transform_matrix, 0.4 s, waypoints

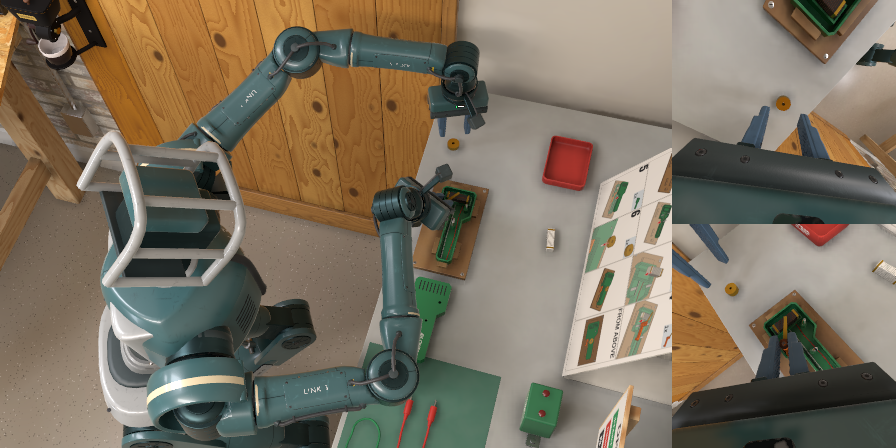R 528 137 57, 52 38 -77, 60 -80 1, 12. L 587 295 68, -2 -1 -100, -100 6 2, 40. Base. Camera 312 -677 1532, 0 48 -88, 98 -15 -8
right matrix: 0.614 0.597 0.517 0.528 0.463 -0.802 0.377 0.137 0.639 0.008 -0.769 0.057; gripper: 0.012
left matrix: -0.057 -0.998 -0.023 0.587 -0.998 0.057 -0.007 0.295 0.009 0.023 -1.000 0.068; gripper: 0.040
base: 0.000 0.000 0.000

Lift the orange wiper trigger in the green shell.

right matrix: 0.725 0.331 0.605 0.528 0.257 -0.944 0.208 0.137 0.640 0.004 -0.769 0.057; gripper: 0.000
left matrix: -0.057 -0.998 -0.023 0.587 -0.998 0.057 -0.008 0.295 0.009 0.023 -1.000 0.068
